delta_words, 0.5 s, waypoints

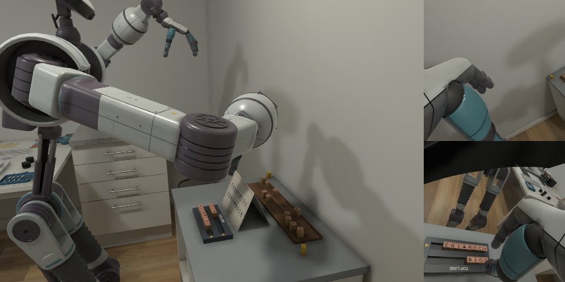R 29 422 1008, -3 100 0, -98 -3 20, 11, tips 22 36 153, 23 81 155, 9 53 91. L -153 36 1560, 0 100 0, -97 0 -22, 119, tips 21 14 152, 30 -130 154, 6 -130 154. Base. Camera 619, -1 30 95, 100 3 0

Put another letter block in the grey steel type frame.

R right 101 up 7 near 2 cw 56t500500500i500499500m500501501 L right 1 up 1 near 1 tipaway 0 B500500500
